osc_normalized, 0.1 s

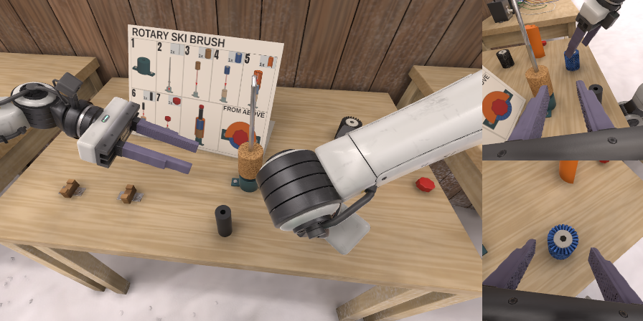R 375 -131 94, 40 -40 -83, -71 -71 0, 86. L 436 142 158, -1 -93 -37, -100 1 0, 45. Camera 148 8 487, 66 7 -75, 11 -99 0

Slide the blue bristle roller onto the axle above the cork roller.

[0.007, -0.006, -0.013, 0.000, 0.000, 0.000, -0.34, 0.000, 0.000, 0.000, 0.000, 0.000, 0.000, 0.30]
